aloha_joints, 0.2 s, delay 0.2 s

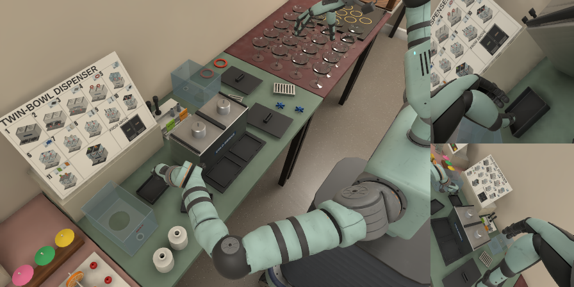R joints 132 70 -71 105 140 -102 78, 403 -99 1323, 0 0 -100, 91 42 0, 81, tips 13 -10 103, 18 89 104, 3 90 105. L joints 58 74 -64 92 54 -48 73, 608 369 911, 19 2 -98, -98 -9 -19, 20, tips 12 -24 104, 18 -56 106, 4 -56 105. Torso joints 255. Base. Camera 123 684 1807, 39 -48 -78, -77 -64 1
[1.018, 1.285, -1.120, 1.613, 0.947, -0.836, 1.282, 0.24, 0.012, -0.024, 0.104, 0.018, -0.056, 0.106, 0.004, -0.056, 0.105, 2.302, 1.218, -1.233, 1.841, 2.444, -1.773, 1.361, 1.00, 0.013, -0.010, 0.103, 0.018, 0.089, 0.104, 0.003, 0.090, 0.105, 0.255, 0.000, 0.000, 0.000]

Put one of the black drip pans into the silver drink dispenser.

[0.954, 1.168, -1.113, 1.449, 0.801, -0.724, 1.273, 0.25, 0.013, -0.024, 0.105, 0.018, -0.055, 0.105, 0.004, -0.056, 0.105, 2.303, 1.219, -1.233, 1.842, 2.445, -1.774, 1.362, 1.00, 0.013, -0.010, 0.103, 0.018, 0.089, 0.104, 0.003, 0.090, 0.105, 0.255, 0.000, 0.000, 0.000]
